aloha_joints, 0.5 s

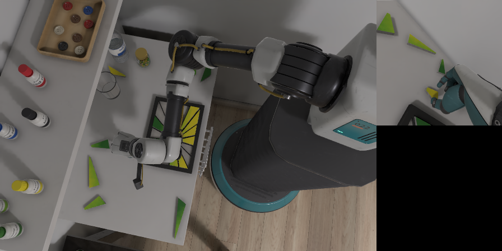R joints -24 56 106 13 -88 95, 270 -566 35, -17 -5 -98, 21 -98 1, 15, tips 15 26 125, 15 69 126, 6 43 74, -10 40 66, -21 39 60. Torso joints 438. Base. Camera 343 -302 1038, -23 -10 -97, -38 92 -1
[-0.426, 0.974, 1.858, 0.235, -1.529, 1.651, 0.16, 0.015, 0.026, 0.125, 0.015, 0.069, 0.126, 0.006, 0.043, 0.074, -0.010, 0.040, 0.066, -0.021, 0.039, 0.060, 0.438, 0.000, 0.000, 0.000]

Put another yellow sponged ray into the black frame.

[-0.409, 0.939, 1.831, 0.207, -1.525, 1.626, 0.16, 0.015, 0.026, 0.125, 0.015, 0.068, 0.126, 0.006, 0.044, 0.074, -0.010, 0.040, 0.066, -0.021, 0.039, 0.060, 0.438, 0.000, 0.000, 0.000]
